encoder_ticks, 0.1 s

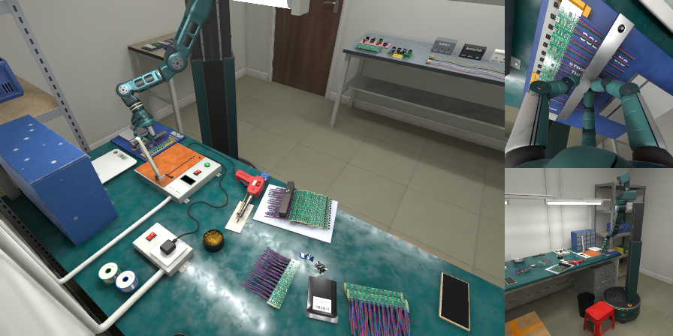R joints 77 25 49 34 -96 57, 225 -362 789, 0 0 -100, -73 -68 0, 17, tips 0 -25 153, 11 6 149, -11 6 149. Torso joints 781. Base. Camera 1396 -67 1560, -74 14 -66, 19 98 0
2926,2338,2607,2434,951,2697,17,0,-25,153,11,6,149,-11,6,149,781,0,0,2048

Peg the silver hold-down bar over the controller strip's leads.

2926,2339,2597,2434,959,2692,2,0,-7,145,2,0,143,-3,0,144,781,0,0,2048
